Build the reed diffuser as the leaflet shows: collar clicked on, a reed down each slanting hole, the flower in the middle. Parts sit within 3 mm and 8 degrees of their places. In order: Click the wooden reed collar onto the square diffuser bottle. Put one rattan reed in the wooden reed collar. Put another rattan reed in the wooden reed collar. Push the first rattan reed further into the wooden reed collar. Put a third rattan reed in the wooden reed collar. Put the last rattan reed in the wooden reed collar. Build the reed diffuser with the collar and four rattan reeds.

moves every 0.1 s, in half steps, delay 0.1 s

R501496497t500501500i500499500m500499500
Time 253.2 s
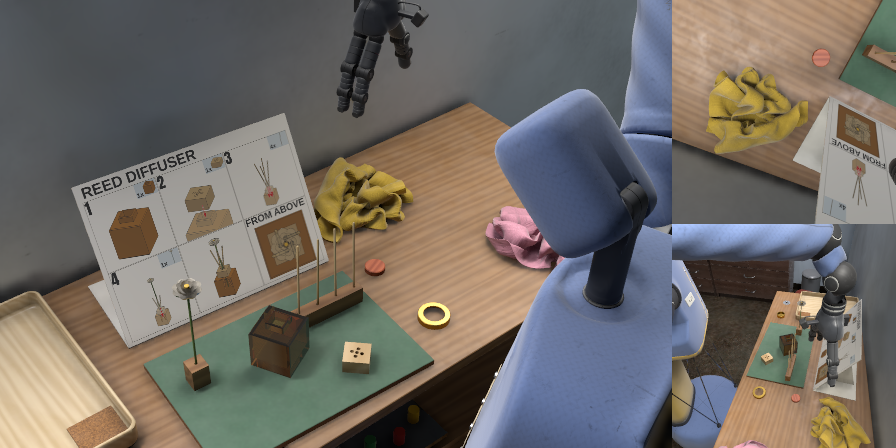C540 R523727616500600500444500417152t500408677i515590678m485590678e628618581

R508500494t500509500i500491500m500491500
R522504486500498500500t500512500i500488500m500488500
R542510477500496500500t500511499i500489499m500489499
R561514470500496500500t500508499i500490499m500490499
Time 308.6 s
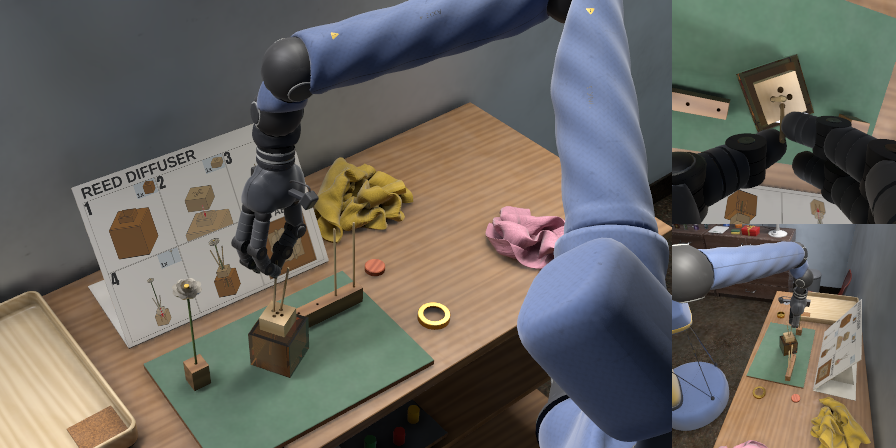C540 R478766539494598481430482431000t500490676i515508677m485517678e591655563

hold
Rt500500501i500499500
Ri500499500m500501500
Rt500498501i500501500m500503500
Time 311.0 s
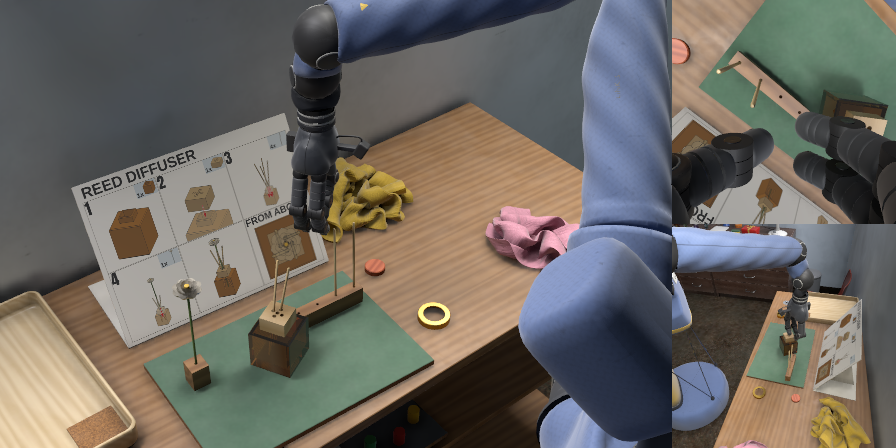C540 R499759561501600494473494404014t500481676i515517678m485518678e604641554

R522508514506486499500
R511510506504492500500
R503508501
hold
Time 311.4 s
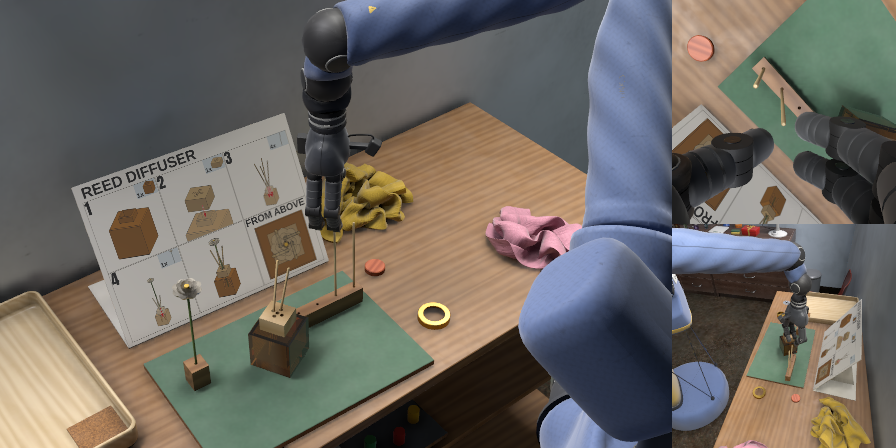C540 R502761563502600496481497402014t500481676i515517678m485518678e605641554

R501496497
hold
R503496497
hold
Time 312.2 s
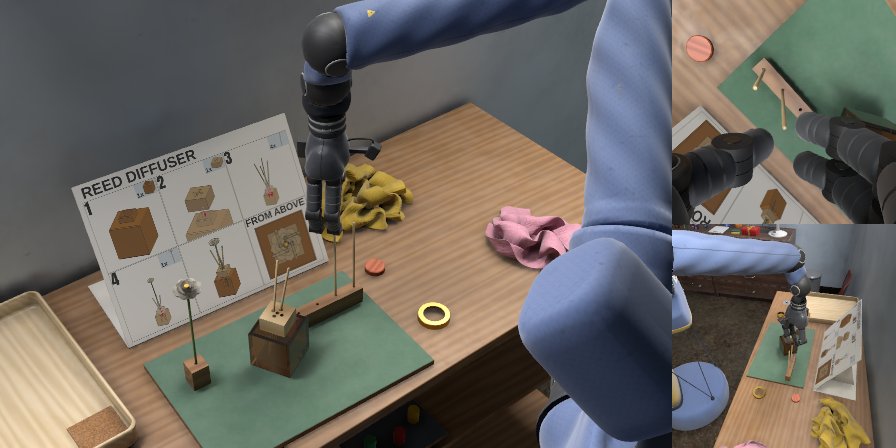C540 R502763563502600497480497402014t500481676i515517678m485518678e605642554

R501528497
R503524497
R503514497
hold
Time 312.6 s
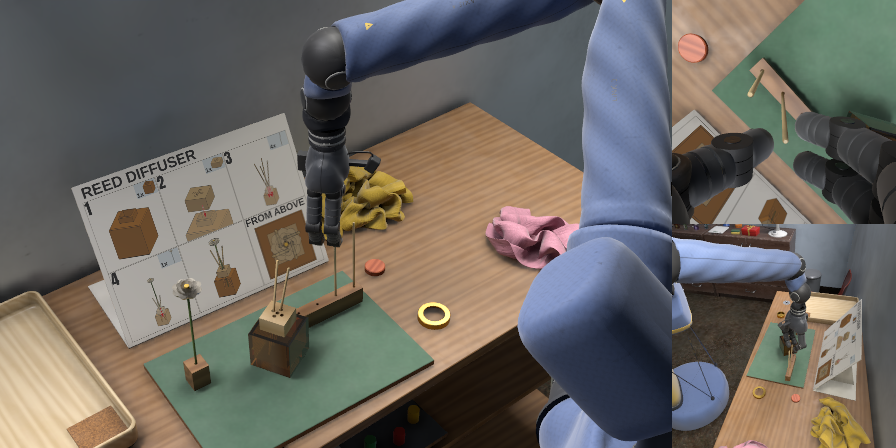C540 R502770563502600496480497402014t500481676i515517678m485518678e604646557

hold
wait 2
R499496498
hold
hold
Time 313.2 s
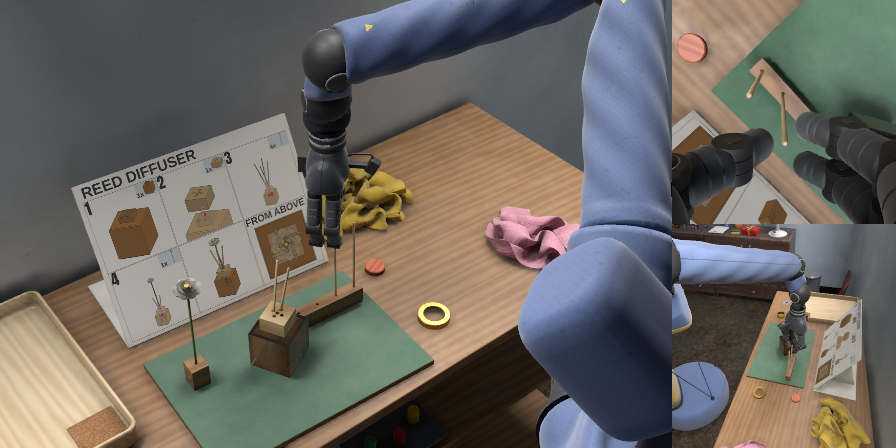C540 R502770563502600497480497402014t500481676i515517678m485518678e604646557

R501496497
hold
hold
Rt500509500i500491499
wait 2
Rt500503499
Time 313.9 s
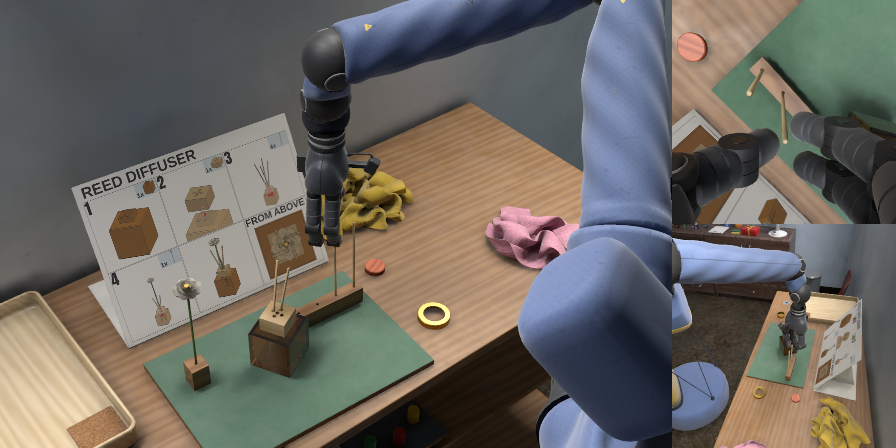C540 R502770563502600497480497402003t500489676i515510677m485518678e604646557

hold
Rt500502499i500498499
Rt500502499
Ri500497498
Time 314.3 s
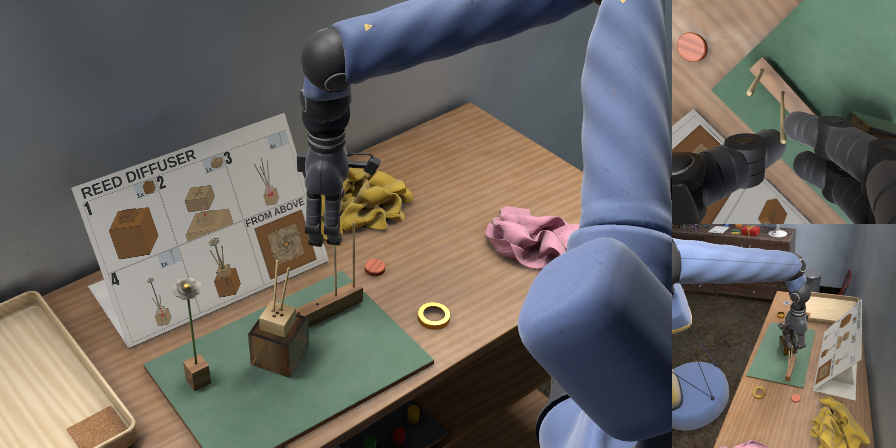C540 R502770563502600497480497402001t500490676i515509677m485518678e604646557

Rt500502498
hold
Rt500502499
hold
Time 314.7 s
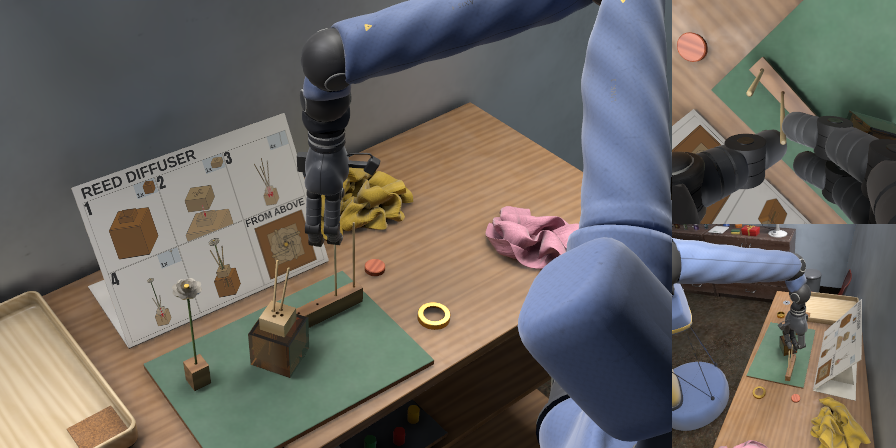C540 R502770563502600497480497402000t500490675i515508676m485518678e604646557

R501494497
R502484495
R506468493
R506448493
R504430494
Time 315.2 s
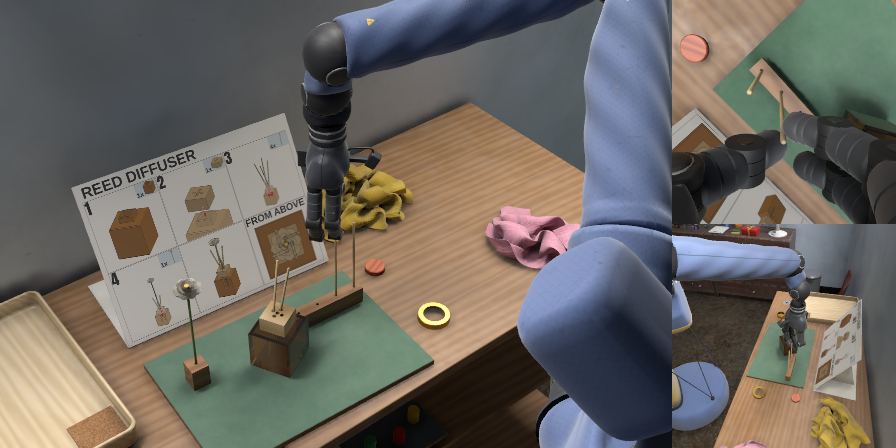C540 R502765563502600497480497402000t500490675i515508676m485518678e605644556

R501424488
R504424479501496497500
R506430451503490497500e502452466
R508434426505488498500
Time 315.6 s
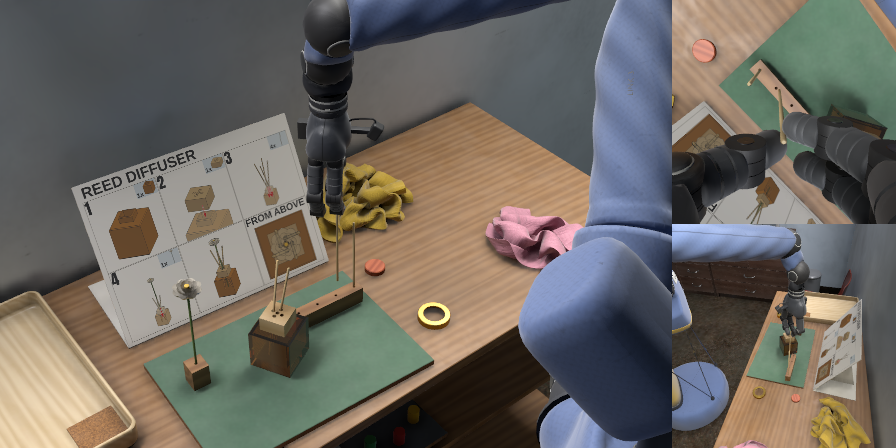C540 R503748557503600498484498401000t500490675i515508676m485518678e607633548

R511434414505486496500
R511436412505484496500
R500444417505484496500
R485454423505484496500
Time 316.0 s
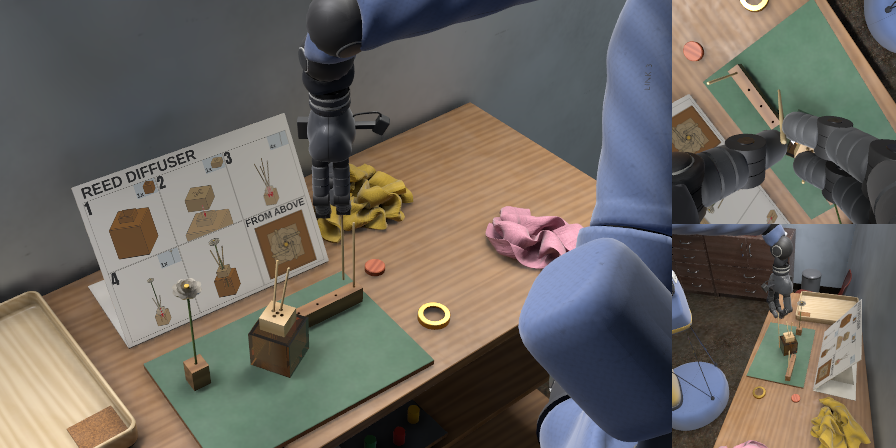C540 R504734539505600504495504400000t500491675i515508676m485518678e608622538

R465472432505484496500
R444486440505482496500
R423500447505482496500
R412510456503482497500
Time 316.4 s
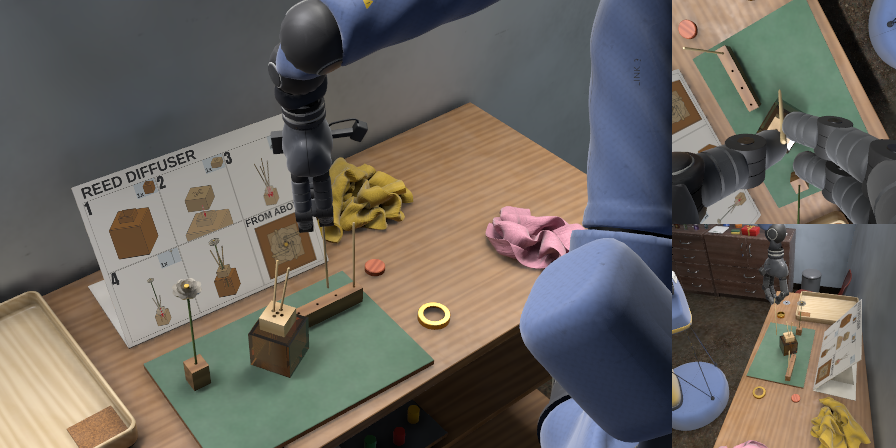C540 R492731526508599509509509401000t500491675i515508676m485518678e591612530

R416516464504482498500e400508506
R427518469504484498500e412518514
R455524483e441516511
R484524494501496502500e475516513
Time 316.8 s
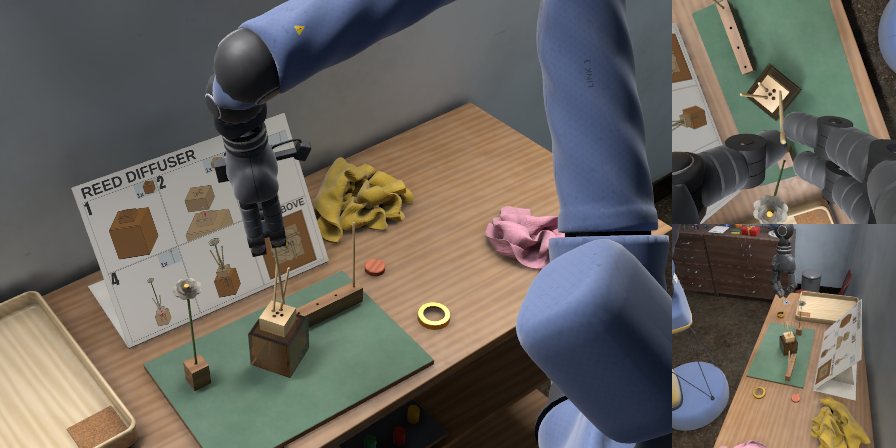C540 R477736520510599513520511403000t500491675i515508676m485518678e572612529

R501512497
R504502498501500502500
hold
hold
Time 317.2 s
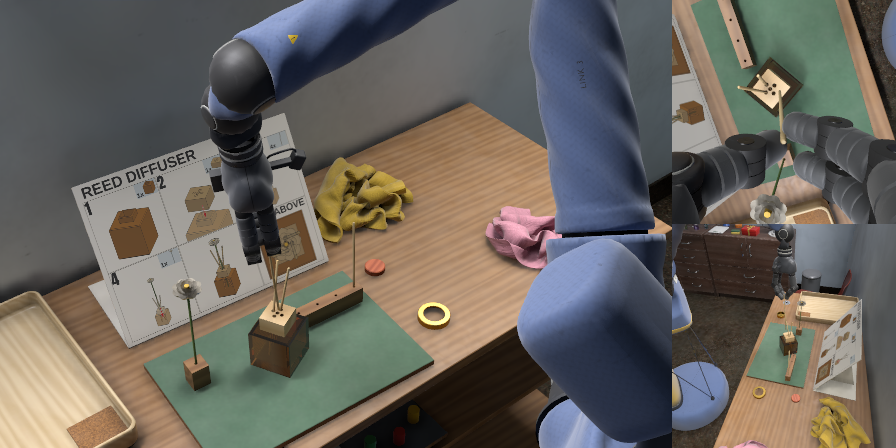C540 R476738520509599513520511403000t500491675i515508676m485518678e571613530

R502504505
R506512513
R506518513
R506520508
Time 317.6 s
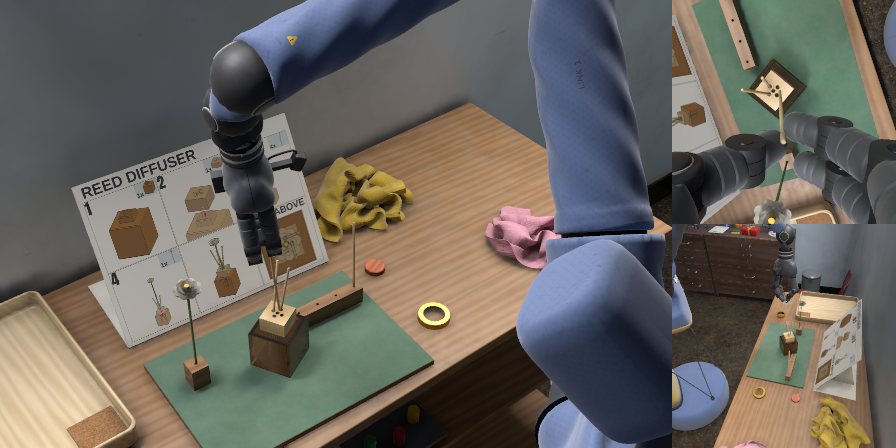C540 R477740522509599513520511403000t500491675i515508676m485518678e571614531

R503518503
R503516501
R503520501
R503530503e491540539
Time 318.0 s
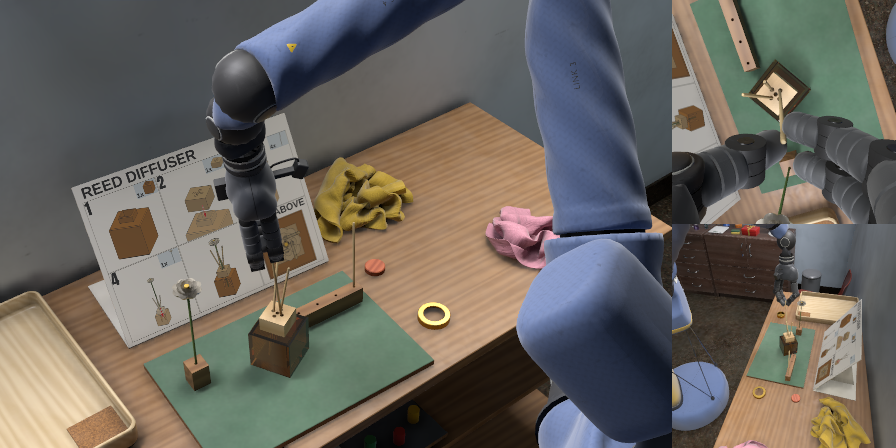C540 R477745524509599513520511403000t500491675i515508676m485518678e570616533

R503544507e488560556
R505558511497500499500e484556547
R504562509e482540532
R503558507e481534526
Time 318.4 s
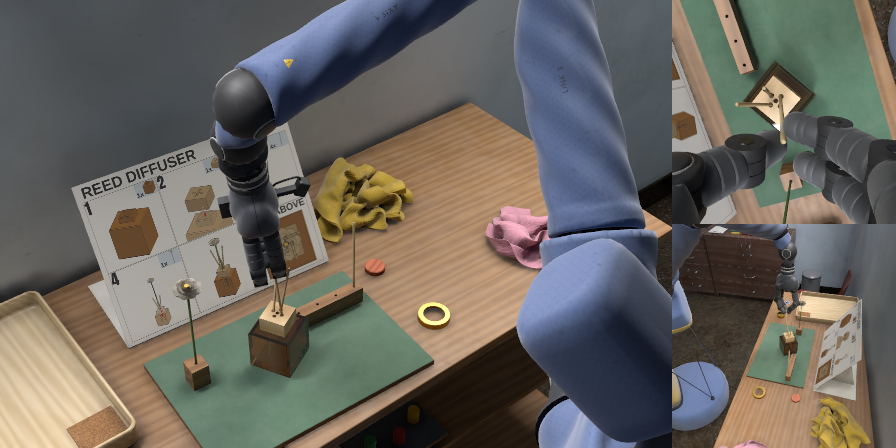C540 R478758527509599512520510403000t500491675i515508676m485518678e566627543

R504544505500500500500e485528520
R503530503e490522516
R503514501
hold
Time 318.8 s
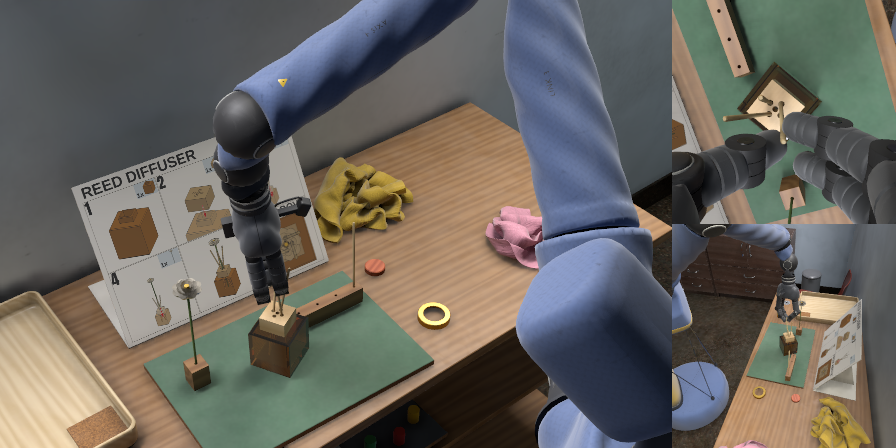C540 R478766528510599512520510403000t500491675i515508676m485518678e564630545

hold
hold
Rt500500501i500500501
Rt500500501i500500501
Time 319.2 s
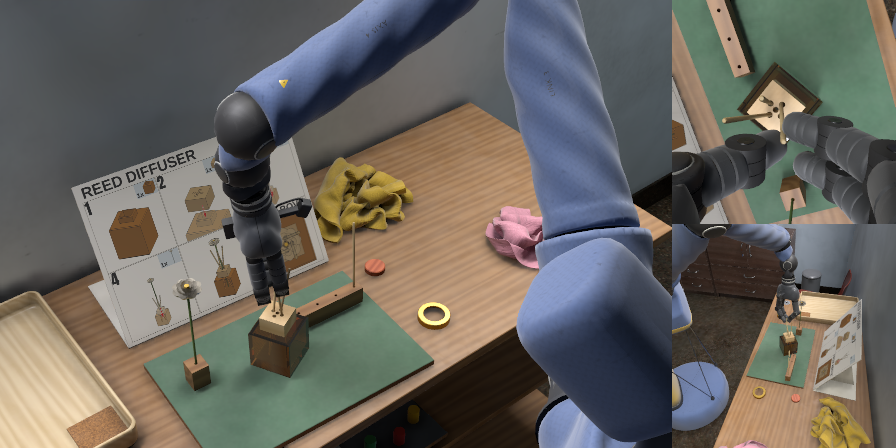C540 R478766528510599512520510403000t500491675i515508676m485518678e564631546

Rt500499500i500501500m500501500
Rt500498499i500502499m500503500
Rt500497499i500503499
Rm500501500
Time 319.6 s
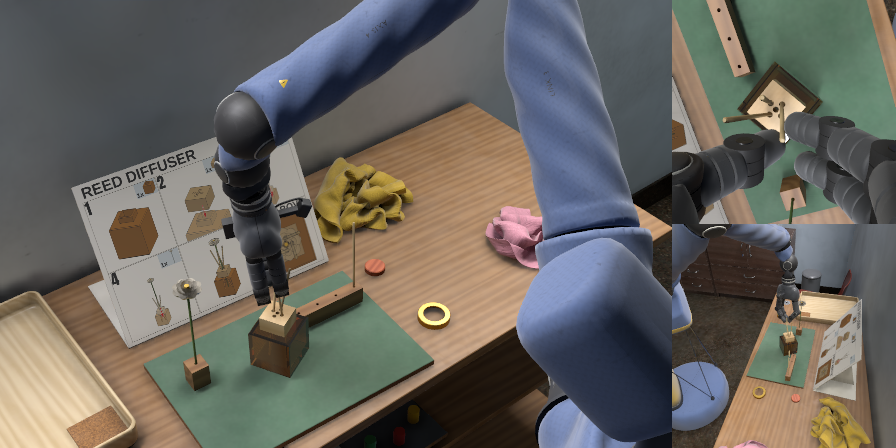C540 R478766528510599512520510403003t500489675i515510676m485519678e564631546

Rt500495501i500505501m500498500
Rt500495501i500505501m500497500
R501494497t500495501i500505501
R500484496i500503501
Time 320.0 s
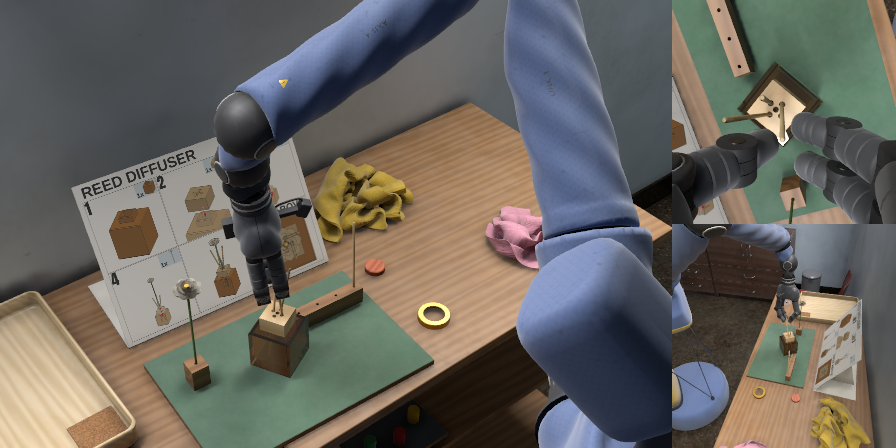C540 R478766528510599512520510403011t500483676i515516677m485518678e564631546

R501468493t500498501
R504452494500502500500i500501501
R510442502
R526448528496508502500
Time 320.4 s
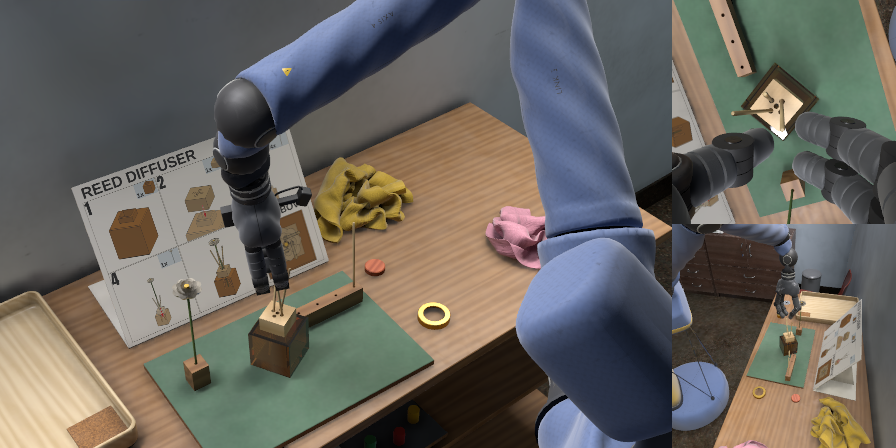C540 R479757528509599512519510402014t500481677i515517678m485517678e569627544

R547464556495512502500
R559480572493514503500e587510513
R562486575493516503500e585508508
R559492572495516504500e579506504
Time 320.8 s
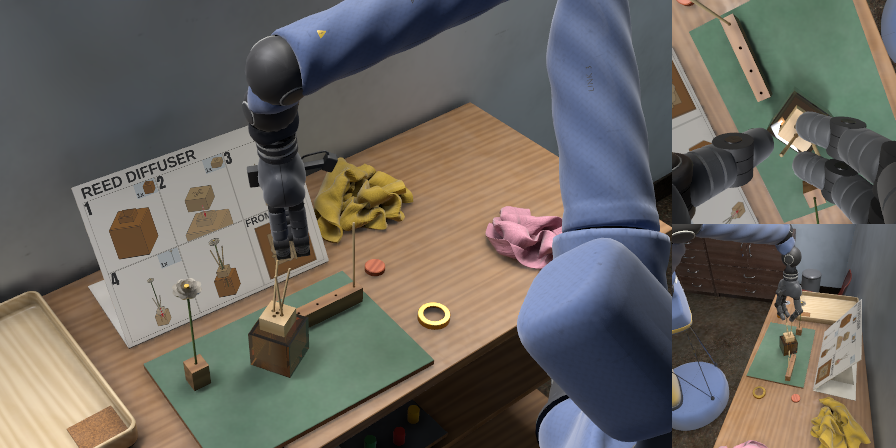C540 R490751542507600505508504400014t500481677i515518678m485517678e588630547

R558504570495516504500e568504500
R561516571495516502500e564522511
R559524572495514502500
R554528566496512502500
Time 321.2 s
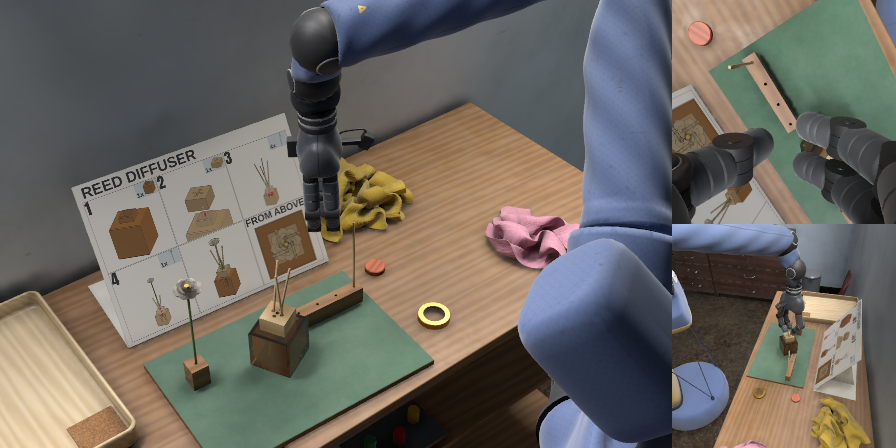C540 R503755559504600499497499400014t500481677i515518678m485517678e604635549

R544524553497512503500
R529522531499508503500
R515518513502504499500
R503508503
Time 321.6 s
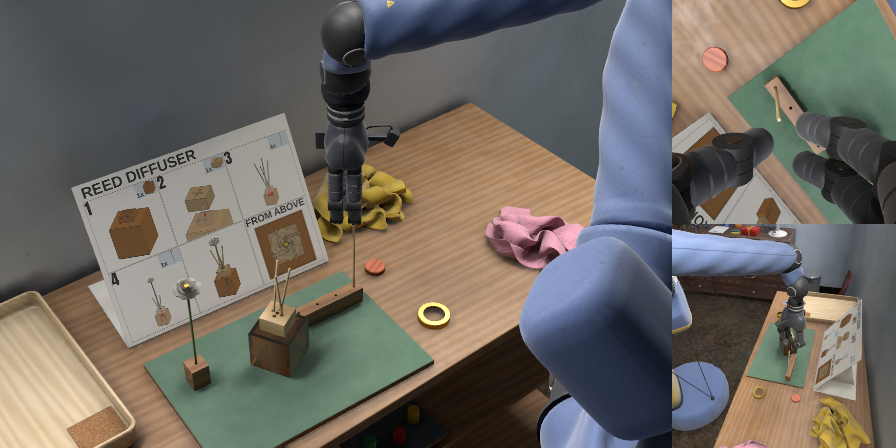C540 R510760567502600496491496401014t500481677i515517678m485517678e612640552

hold
hold
hold
R503498497
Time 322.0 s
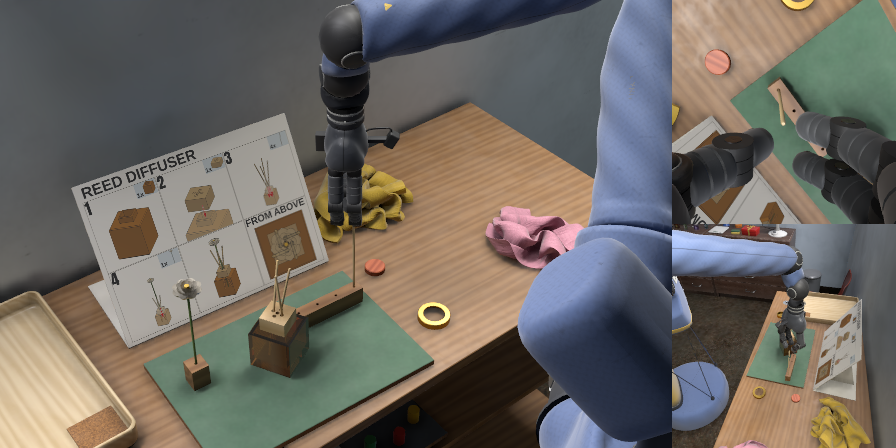C540 R510761567503600497490497401014t500481677i515517678m485517678e611641552

hold
R504504498
R504514500
R504524500
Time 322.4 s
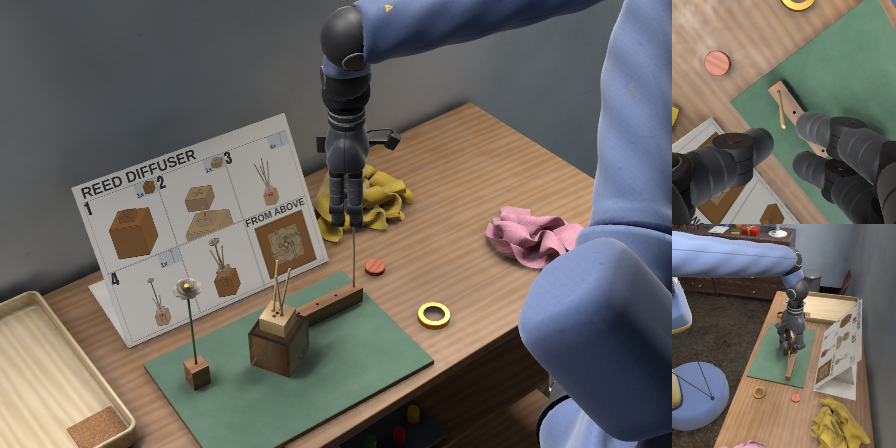C540 R510762567503600497490497401014t500481677i515517678m485517678e611641553

R502528499
R501524497
R501518497
hold
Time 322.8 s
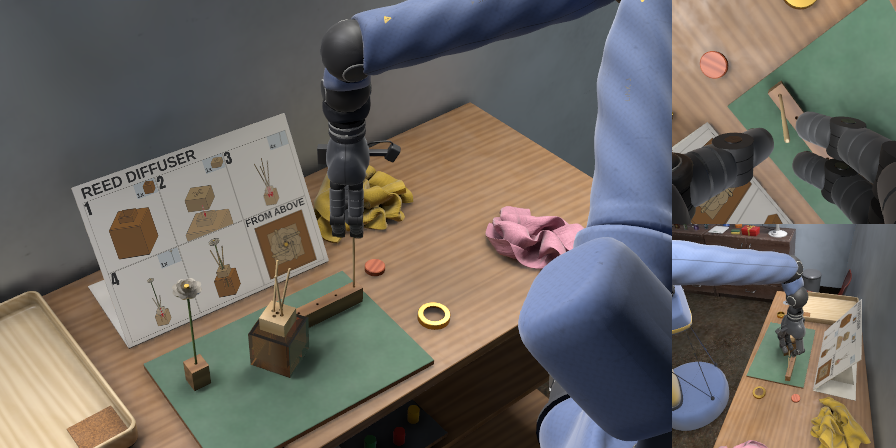C540 R510769568503600497490497401014t500481677i515517678m485517678e611645555

R503498497
hold
hold
R498498496
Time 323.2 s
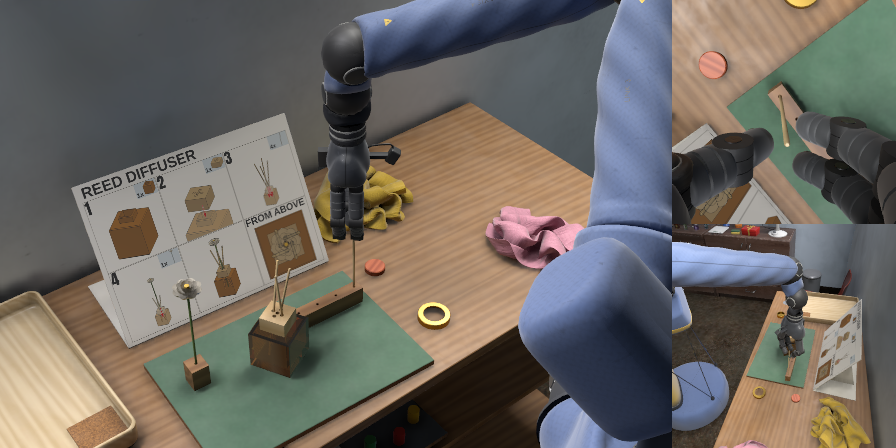C540 R511769568503600497490497401014t500481677i515517678m485517678e611645555

hold
hold
hold
Rt500509499i500491499
hold
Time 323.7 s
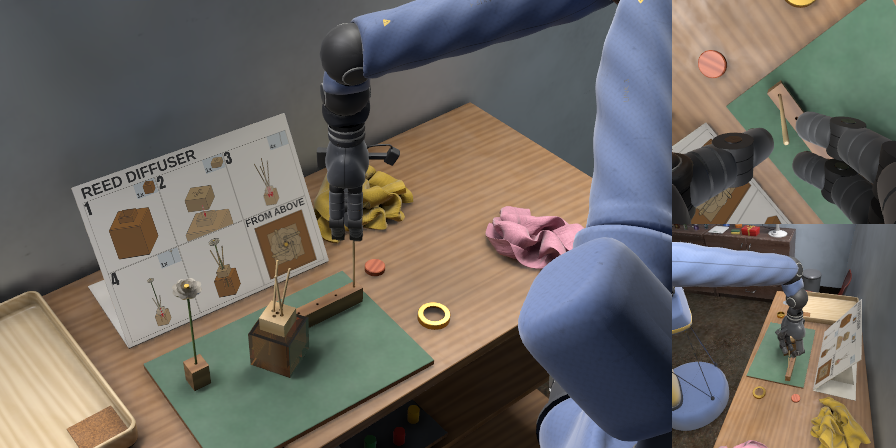C540 R510770567503600497490497401014t500481677i515517678m485517678e610645556

R501496497
hold
hold
Ri500498499
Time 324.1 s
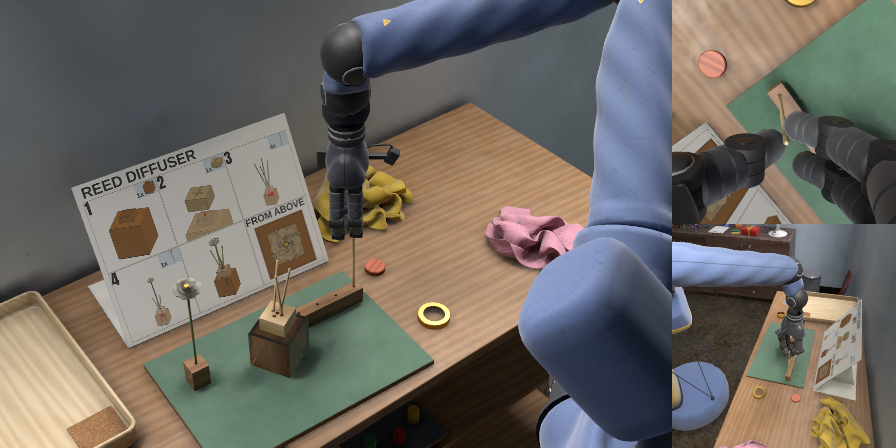C540 R510770567503600497490497401002t500490676i515509677m485517678e610645555

Rt500502499i500497498
Ri500496498
Rt500503498i500496497
hold
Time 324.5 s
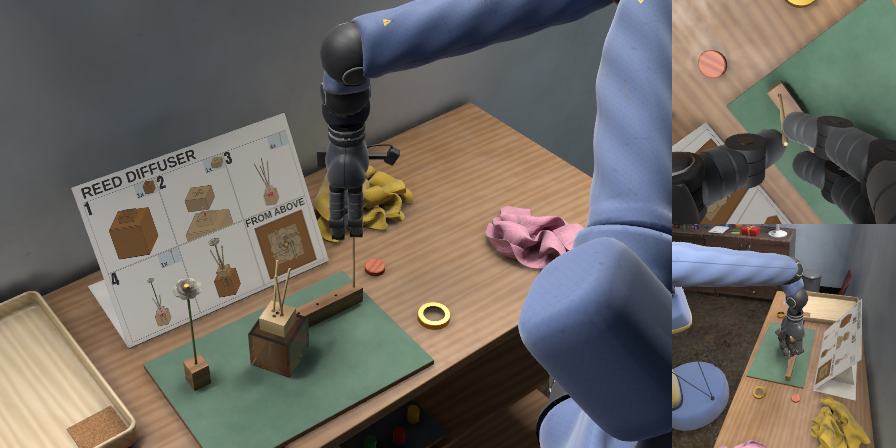C540 R510770567503600497490497401000t500490676i515508676m485517678e610645555

hold
Rt500502500i500497500
R501494497
R502484499
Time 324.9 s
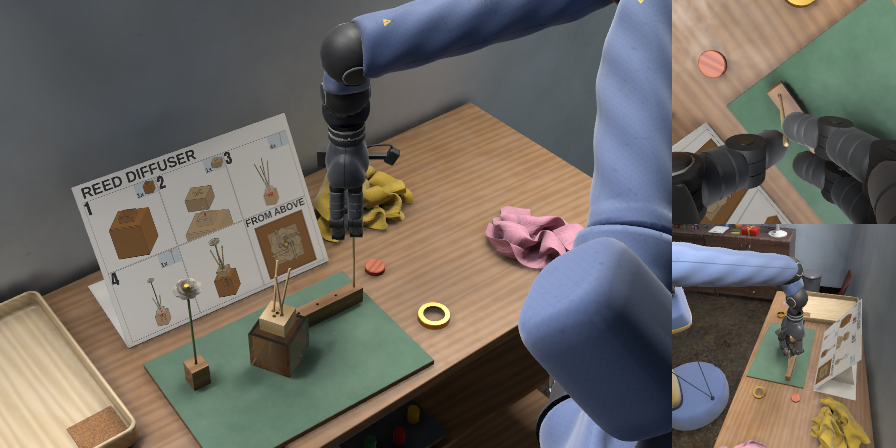C540 R510769567503600497490497401000t500491675i515508676m485517678e610645555

R505468502
R504448500
R501432497
R497424493
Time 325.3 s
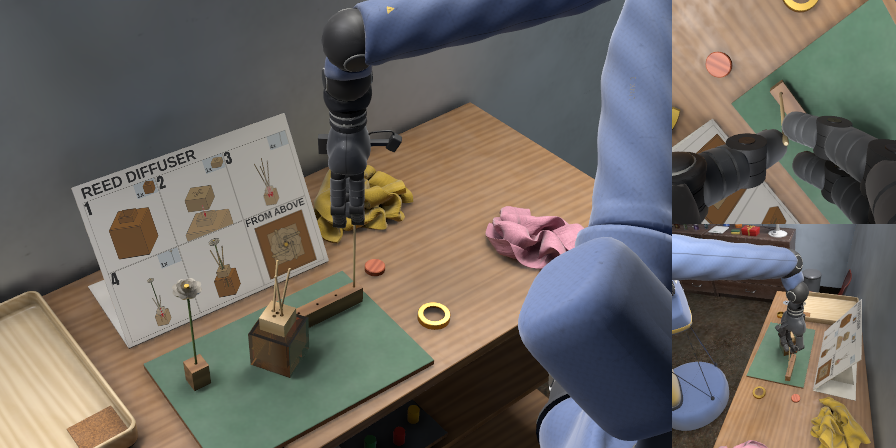C540 R510759568503600497490497401000t500491676i515508677m485517678e612640552

R493424485499502498500e493460475
R480420470498504496500e479456472
R467418456498506496500e465454472
R461418447496508495500e457452469
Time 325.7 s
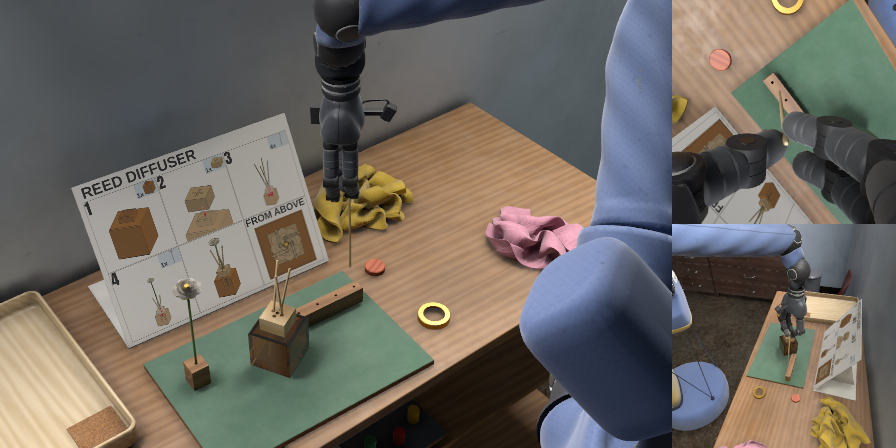C540 R507744564504600497488497401000t500491676i515508677m485517678e611633547

R459416444496510495500
R460418446498508495500
R460418446498508495500
R451426450496510495500
